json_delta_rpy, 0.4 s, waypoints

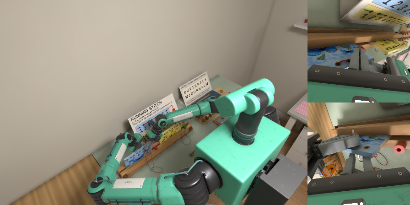R 568 99 141, -1 61 -79, 0 -79 -61, 18. L 607 105 140, 0 -62 -79, 1 -79 62, 3. Base. Camera -138 554 1279, 60 -45 -66, -63 -77 -5

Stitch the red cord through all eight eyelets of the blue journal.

{"right": {"position": {"x": 2.0, "y": -22.9, "z": 29.1}}, "left": {"position": {"x": 48.0, "y": 2.1, "z": 11.0}, "rotation": {"roll": -0.3, "pitch": -1.8, "yaw": -0.3}, "grip": 0.00}, "base": {"forward": 0.1, "left": 0.0, "turn_left": 0.0}}
